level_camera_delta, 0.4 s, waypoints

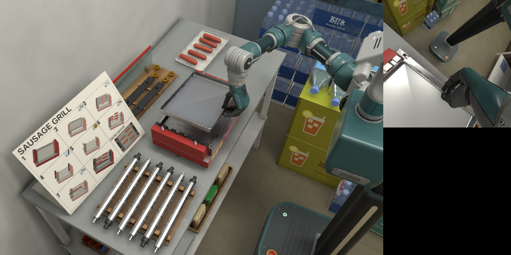R 135 1021 881, -54 84 9, 74 52 -41, 1, tips 16 39 124, 21 55 125, 4 56 125, -13 52 122, -28 53 109. Base. Camera 1196, 1 79 61, 100 -1 0

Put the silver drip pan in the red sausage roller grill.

R496506493499500502499t501528486i498485493m500493497r501496498l500500500 B500500500
